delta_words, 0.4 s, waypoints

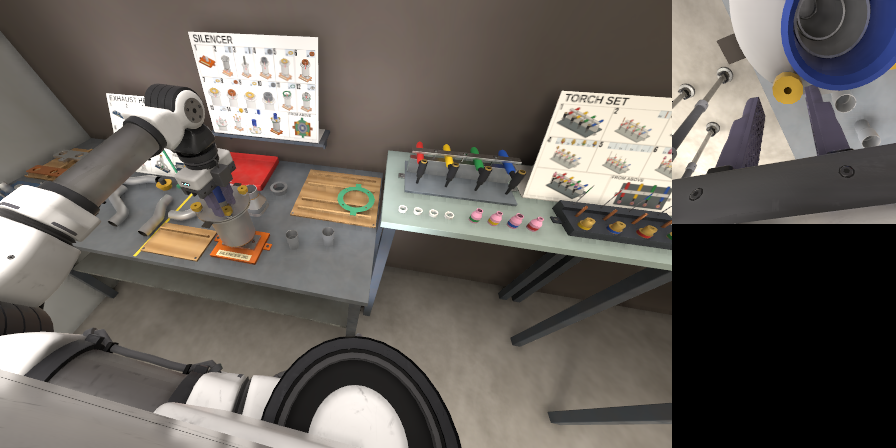R -267 382 397, -1 100 0, 32 1 95, 35. Base. Head 11 49. Camera 609, 0 75 66, 100 0 0

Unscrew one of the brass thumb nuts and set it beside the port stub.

R left 2 down 4 away 2 cw 54 B500500500 E500500
